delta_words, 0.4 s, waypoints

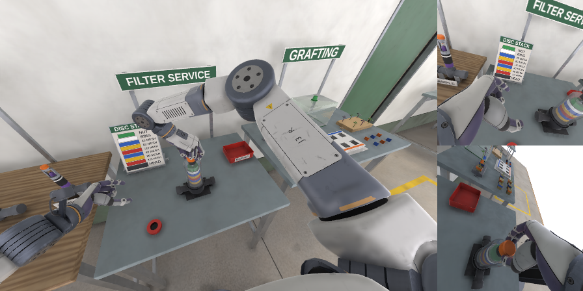R -110 417 415, 0 100 0, 100 0 -1, 29, tips 15 25 124, 23 69 124, 5 68 124, -10 40 63, -21 39 57. L -332 459 283, 59 64 48, 63 0 -77, 50, tips 15 -2 124, 15 -92 125, 6 -43 74, -10 -40 66, -22 -39 59. Base. Camera 649, 0 65 76, 100 0 0

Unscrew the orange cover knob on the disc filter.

R right 1 up 1 away 1 ccw 8 close 15t502529490i498485497m500488497r500500495l500501496 L right 1t500500500i500500500m500500501r500500500l500500500 B500500500
